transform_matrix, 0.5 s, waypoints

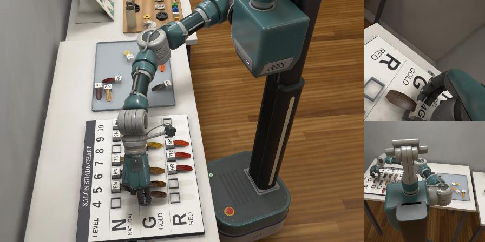R 548 315 57, 0 0 -100, 25 97 0, 23, tips 14 28 124, 24 66 125, 6 66 125, -10 43 56, -22 42 51. Base. Camera 669 978 1070, -23 -65 -73, -94 34 0
matrix: -0.968 0.253 -0.001 0.548 0.253 0.967 -0.003 0.315 0.000 -0.003 -1.000 0.057; gripper: 0.023; thumb: 0.014 0.028 0.124; index: 0.024 0.066 0.125; middle: 0.006 0.066 0.125; ring: -0.010 0.043 0.056; little: -0.022 0.042 0.051
base: 0.000 0.000 0.000

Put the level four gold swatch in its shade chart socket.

matrix: -0.969 0.245 0.017 0.547 0.245 0.970 -0.002 0.315 -0.016 0.002 -1.000 0.040; gripper: 0.008; thumb: 0.015 0.040 0.121; index: 0.022 0.060 0.123; middle: 0.006 0.058 0.122; ring: -0.010 0.043 0.055
